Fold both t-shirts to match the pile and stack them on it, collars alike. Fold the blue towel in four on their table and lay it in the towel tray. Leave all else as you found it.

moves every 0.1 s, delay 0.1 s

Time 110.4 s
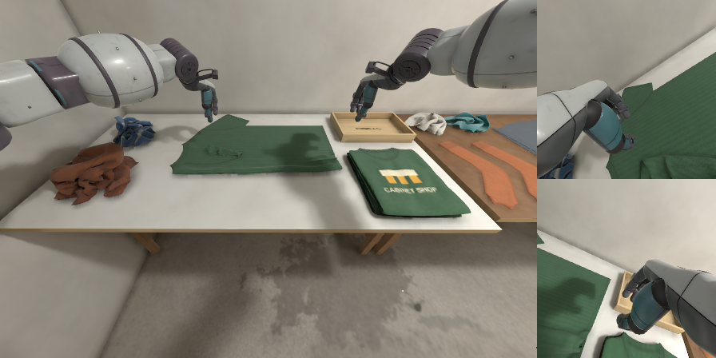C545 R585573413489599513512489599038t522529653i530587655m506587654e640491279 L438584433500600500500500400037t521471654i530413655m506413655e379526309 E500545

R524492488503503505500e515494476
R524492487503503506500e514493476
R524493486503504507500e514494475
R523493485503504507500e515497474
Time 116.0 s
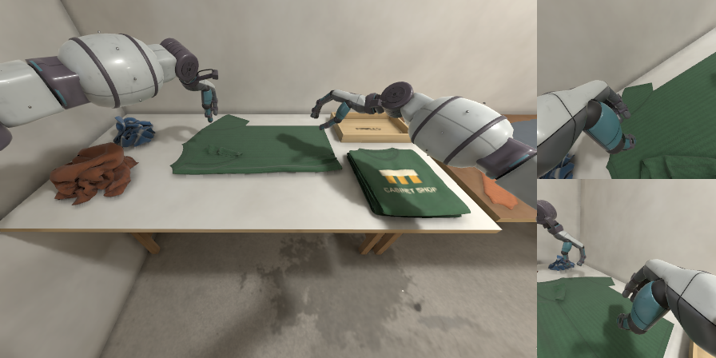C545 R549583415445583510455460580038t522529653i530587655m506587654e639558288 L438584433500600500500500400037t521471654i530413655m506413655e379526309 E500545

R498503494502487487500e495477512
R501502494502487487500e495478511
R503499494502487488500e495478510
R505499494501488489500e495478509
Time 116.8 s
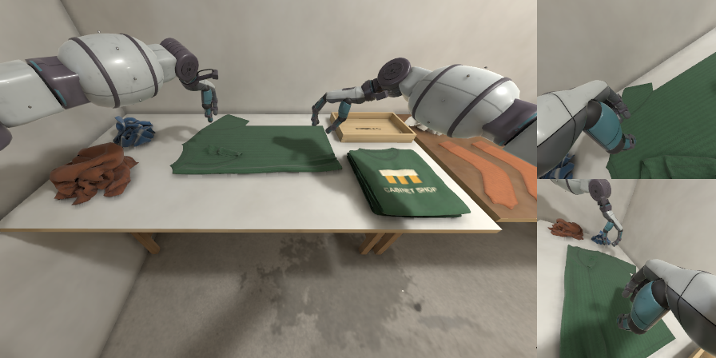C545 R553584410473596500420477555038t522529653i530587655m506587654e635541296 L438584433500600500500500400037t521471654i530413655m506413655e379526309 E500545

R509495495501490492500e496481505
R509494495501490493500e497481503
R509494495501491493500e496482505
R509493496501491494500e496484504
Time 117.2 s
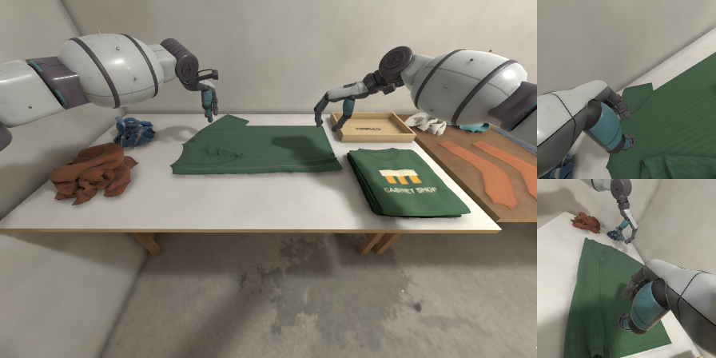C545 R556583408483598500411484544038t522529653i530587655m506587654e634535297 L438585433500600500500500400037t521471654i530413655m506413655e379526309 E500545

R509492496501492495500e497485503
R509493496500493495500e497485502
R509493496500493495500e497487502
R508494497500493495500e497489501
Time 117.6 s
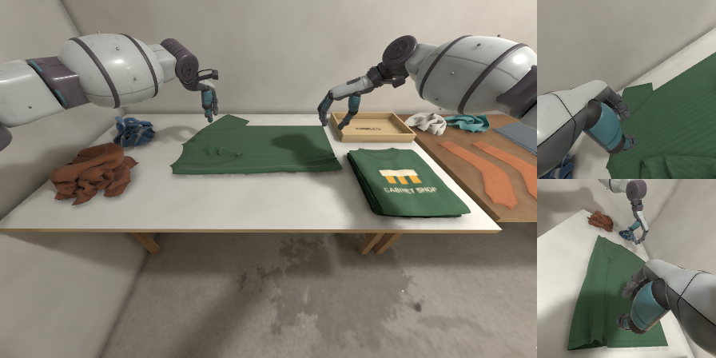C545 R561580406491600499406492532038t522529653i530587655m506587654e633528298 L438585433500600500500500400037t521471654i530413655m506413655e379526309 E500545

R508494497500494496500e497489502
R507493498500495497500e498489500
R506493498500495497500e497489501
R506497497500496497500e498491501
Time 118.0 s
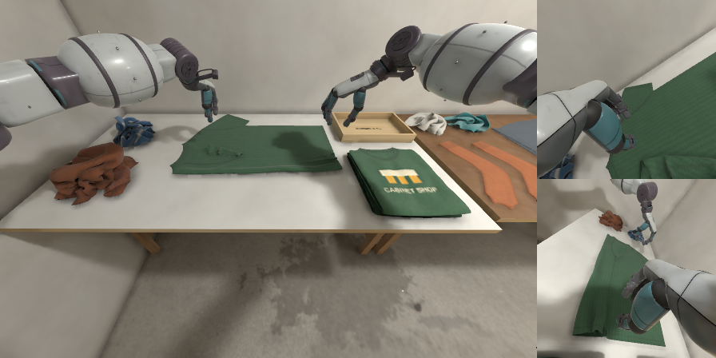C545 R564577404496600500403496524038t522529653i530587655m506587654e632524298 L438584433500600501500501400037t521471654i530413655m506413655e379526309 E500545

R505495498501497498500e500493500 L500500500
R505497498500497498500e499494500
R504496499500497499500
R502496500500498499500
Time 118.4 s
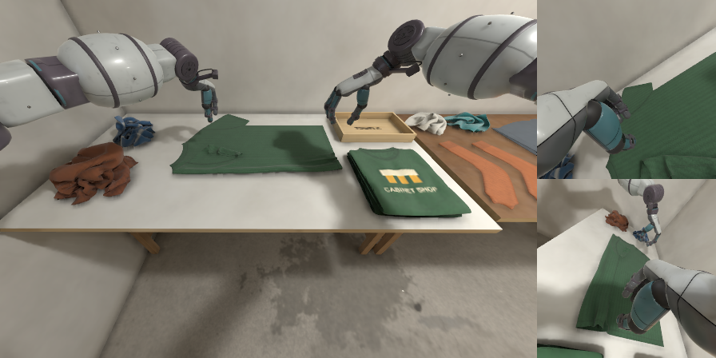C545 R566576403499600500402499519038t522529653i530587655m506587654e632521298 L438585433500600500500500400037t521471654i530413655m506413655e379526309 E500545

R502500499
hold
hold
hold
B502500500
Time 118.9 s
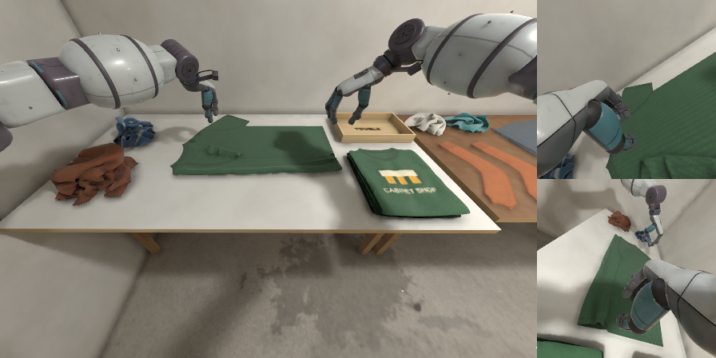C545 R567575404500600500402500518038t522529653i530587655m506587654e631521299 L438585433500600500500500400037t521471654i530413655m506413655e379526309 E500545

B510500500
B524500501
B539500501
B551499501
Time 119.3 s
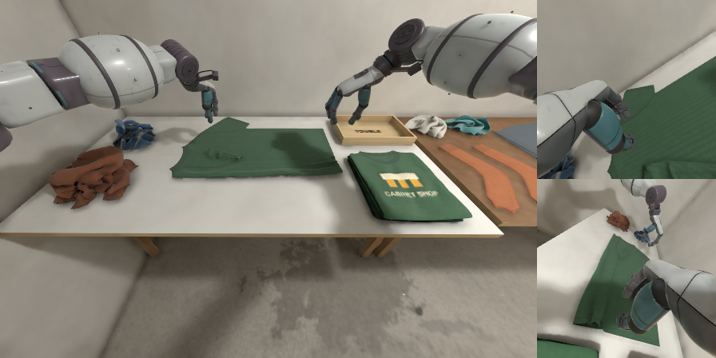C545 R567574404500600501402500518038t522529653i530587655m506587654e632522300 L438584434500600501500501400037t521471654i530413655m506413655e379526310 E500545

B559499500
B563499501
B562499501
B557499501
